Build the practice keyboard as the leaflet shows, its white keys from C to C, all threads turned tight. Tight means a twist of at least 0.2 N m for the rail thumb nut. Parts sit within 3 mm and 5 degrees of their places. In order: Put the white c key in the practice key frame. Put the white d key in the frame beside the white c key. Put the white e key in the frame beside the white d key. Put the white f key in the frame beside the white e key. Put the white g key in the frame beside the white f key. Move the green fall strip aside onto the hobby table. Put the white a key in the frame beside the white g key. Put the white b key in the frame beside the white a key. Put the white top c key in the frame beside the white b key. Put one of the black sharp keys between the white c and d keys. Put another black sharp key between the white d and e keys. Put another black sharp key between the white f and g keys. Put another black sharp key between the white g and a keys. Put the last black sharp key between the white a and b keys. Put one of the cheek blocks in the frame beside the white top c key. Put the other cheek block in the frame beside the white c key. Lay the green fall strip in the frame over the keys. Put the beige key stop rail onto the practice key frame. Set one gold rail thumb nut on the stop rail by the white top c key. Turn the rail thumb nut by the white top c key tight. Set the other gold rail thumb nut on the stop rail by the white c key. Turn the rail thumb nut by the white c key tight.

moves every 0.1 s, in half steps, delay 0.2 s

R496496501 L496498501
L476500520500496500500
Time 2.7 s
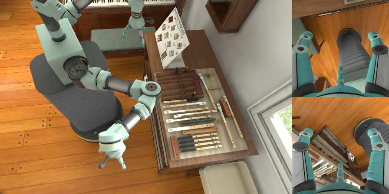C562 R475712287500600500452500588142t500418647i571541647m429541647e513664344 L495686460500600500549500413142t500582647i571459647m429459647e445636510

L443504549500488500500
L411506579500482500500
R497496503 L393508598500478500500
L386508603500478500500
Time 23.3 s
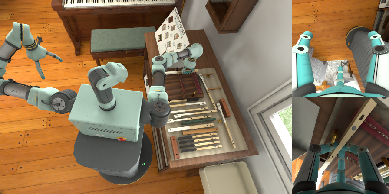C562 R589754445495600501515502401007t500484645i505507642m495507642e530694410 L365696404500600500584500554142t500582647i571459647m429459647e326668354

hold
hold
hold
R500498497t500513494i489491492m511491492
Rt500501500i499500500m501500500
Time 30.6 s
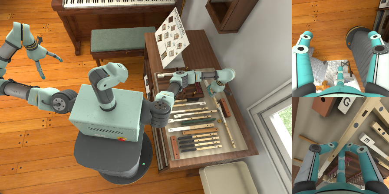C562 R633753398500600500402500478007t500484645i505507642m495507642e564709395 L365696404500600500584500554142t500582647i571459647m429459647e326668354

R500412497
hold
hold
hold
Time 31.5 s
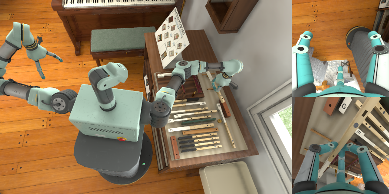C562 R633735398500600500402500478007t500484645i505507642m495507642e565692401 L365696404500600500584500554142t500582647i571459647m429459647e326668354

R414496573503418500500
R410498578503414500500
R409496579503412500500
R407498581503412503500
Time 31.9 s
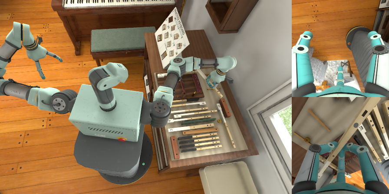C562 R624736406500600501414501449007t500484645i505507642m495507642e555690405 L365696404500600500584500554142t500582647i571459647m429459647e326668354

R409498579503412503500
R409498579503412503500e420486515
R409500579503410503500e426486512
R409500579503410503500
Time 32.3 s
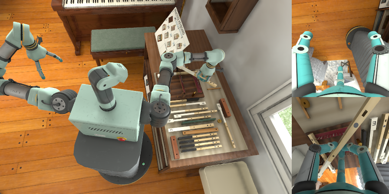C562 R609735419499600502447501415007t500484645i505507642m495507642e541685410 L365696404500600500584500554142t500582647i571459647m429459647e326668354

R413506575503414503500
R430522561503430503500
R449544543501450501500
R472564523
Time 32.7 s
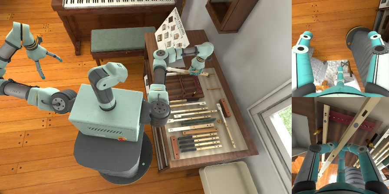C562 R593736433496600502498502400007t500484645i505507642m495507642e528683412 L365696404500600500584500554142t500582647i571459647m429459647e326668354

R486572509
R497556500501496501500
hold
hold
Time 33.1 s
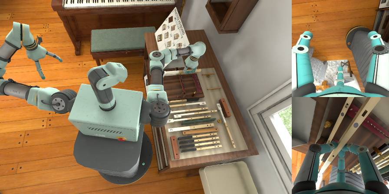C562 R589744438496600502514503401007t500484645i505507642m495507642e526688412 L365696404500600500584500554142t500582647i571459647m429459647e326668354

R501500499
hold
hold
hold
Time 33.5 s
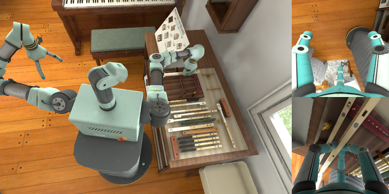C562 R588748438495600502514503401007t500484645i505507642m495507642e526691411 L365696404500600500584500554142t500582647i571459647m429459647e326668354

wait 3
R503498497
hold
hold
R503502497
R501506496499500499500
R501510496
R501514496
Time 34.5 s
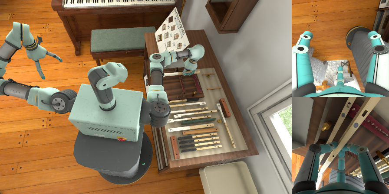C562 R589749438495600502514503401007t500484645i505507642m495507642e526691411 L365696404500600500584500554142t500582647i571459647m429459647e326668354

R503518497500498500500
R503522497
R503516497500498500500
hold
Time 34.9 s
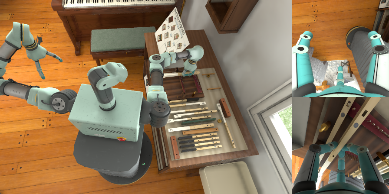C562 R589751437496600502515502401007t500484645i505507642m495507642e526692411 L365696404500600500584500554142t500582647i571459647m429459647e326668354

hold
hold
R501498499500502500500
hold
hold
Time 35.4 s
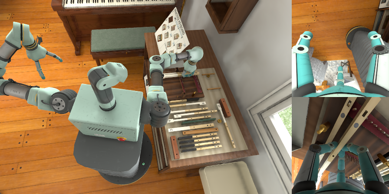C562 R589753437496600502515502401007t500484645i505507642m495507642e526694410 L365696404500600500584500554142t500582647i571459647m429459647e326668354

hold
hold
Rt500512494i489491492m511491492
Rt500499500i499500500m501500500
R500498497t500499500i501501500m499501500
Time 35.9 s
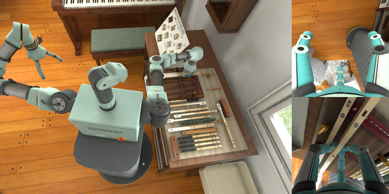C562 R589753437496600501514502401007t500484645i505507642m495507642e526694410 L365696404500600500584500554142t500582647i571459647m429459647e326668354

Rt500498500i502501500m498501500
Ri502501499m498501499
hold
Ri503501501m496502501
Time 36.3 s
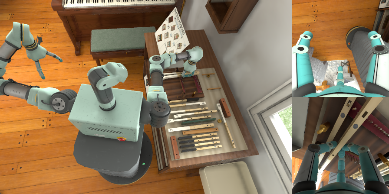C562 R589753437496600501514502401013t500481645i508509642m492509643e526694410 L365696404500600500584500554142t500582647i571459647m429459647e326668354

Rt500499500i507502503m493502503
Rt500498501i508502504m492502504
Rt500498501i507501503m493501503
Rt500498501i505501502
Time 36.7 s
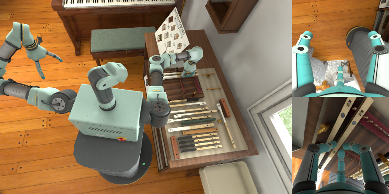C562 R589753437496600501514502401019t500480645i512510644m487510644e526694410 L365696404500600500584500554142t500582647i571459647m429459647e326668354

Rm497500501
hold
hold
R501456496i501500500
R499418486
